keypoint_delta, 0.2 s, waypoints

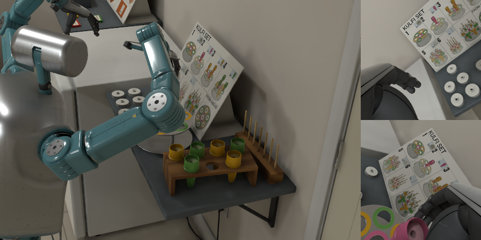R -21 820 1543, 0 100 0, 56 0 83, 36, tips 15 21 124, 21 72 125, 4 72 125. L -334 781 1800, 0 100 0, -88 0 -48, 96, tips 15 12 123, 21 -106 124, 4 -106 125. Base. Camera 1055, 2 53 85, 100 -3 0

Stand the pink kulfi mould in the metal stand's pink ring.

R493506511509500513493500488t501519496i499487497m500494498 L500500500 B500500500
